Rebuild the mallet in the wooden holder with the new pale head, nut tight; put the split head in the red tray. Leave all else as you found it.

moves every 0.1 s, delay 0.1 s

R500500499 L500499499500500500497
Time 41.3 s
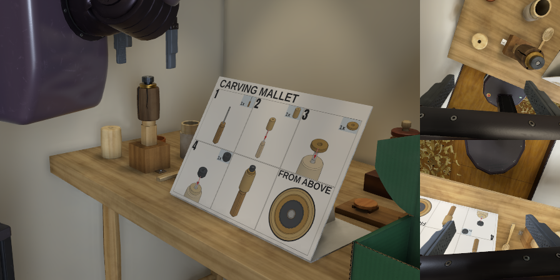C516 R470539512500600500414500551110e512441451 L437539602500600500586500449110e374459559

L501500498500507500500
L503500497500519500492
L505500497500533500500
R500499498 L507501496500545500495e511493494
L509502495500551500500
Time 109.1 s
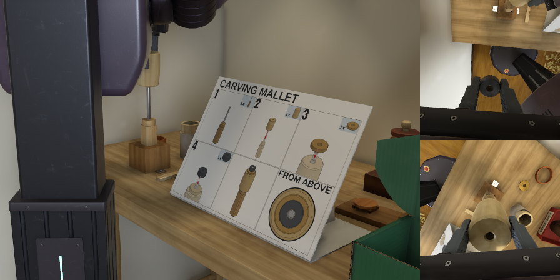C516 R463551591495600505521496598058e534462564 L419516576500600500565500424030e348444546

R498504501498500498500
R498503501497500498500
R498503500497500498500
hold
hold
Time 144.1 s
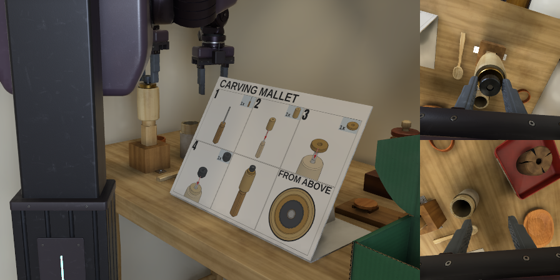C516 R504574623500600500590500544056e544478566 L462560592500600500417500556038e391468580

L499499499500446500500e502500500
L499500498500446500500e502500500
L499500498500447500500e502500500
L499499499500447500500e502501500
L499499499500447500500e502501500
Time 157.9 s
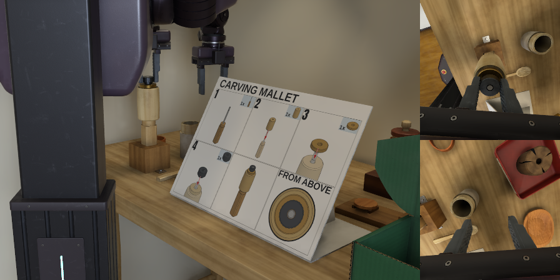C516 R504574623500600500590500544056e544478566 L462561592500600500594500533030e399451564

hold
hold
L499500499
L499494499
L499484498
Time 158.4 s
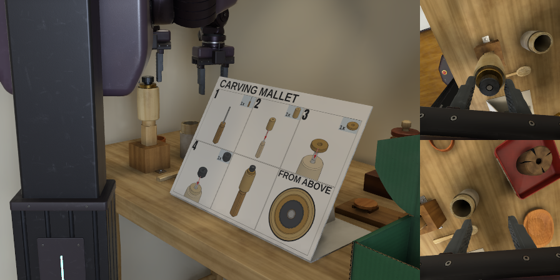C516 R504574623500600500590500544056e544478566 L462561592500600500595500532046e399451564

L497477498501500499504
L495476499
L488472498500500500514
L479467498
L472464498500500500525
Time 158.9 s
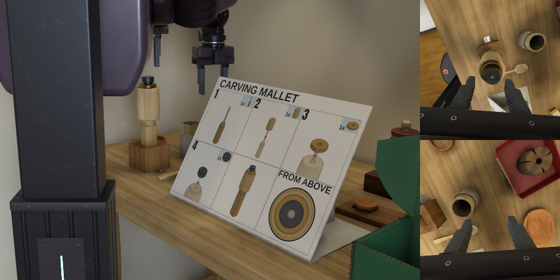C516 R504574623500600500590500544056e544478566 L460549592500600500595500532046e394446559

L468464498
L471469498500500500506
L479477498
L488486498
hold
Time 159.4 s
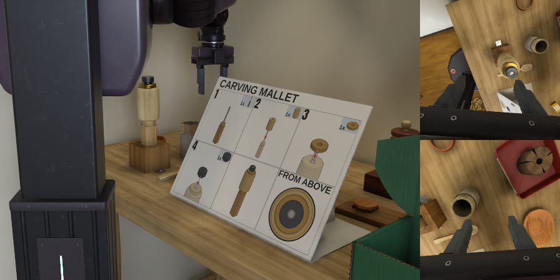C516 R504574623500600500590500544056e544478566 L445532592501600501595499532076e379438549

L498499499
hold
hold
hold
hold
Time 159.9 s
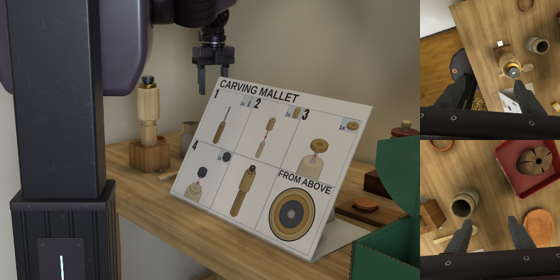C516 R504574623500600500590501544056e544478566 L444531592500600500595500532076e378438548

hold
hold
hold
hold
hold
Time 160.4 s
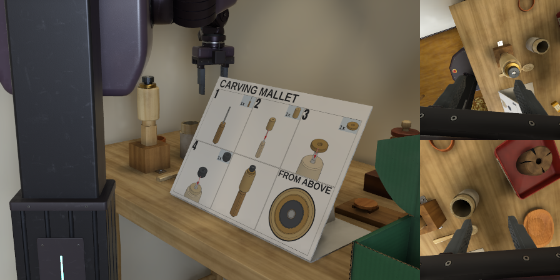C516 R504574623500600500590500544056e544478566 L444531592500600500595500532076e378438548

hold
hold
hold
hold
hold
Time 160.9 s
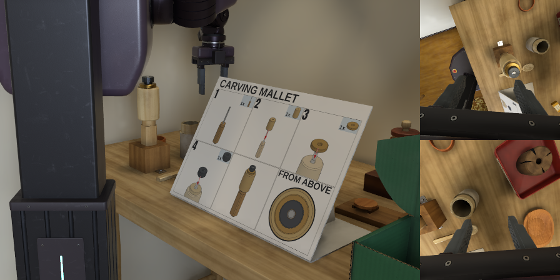C516 R504574623500600500590500544056e544478566 L444531592500600500595500532076e378438548

done
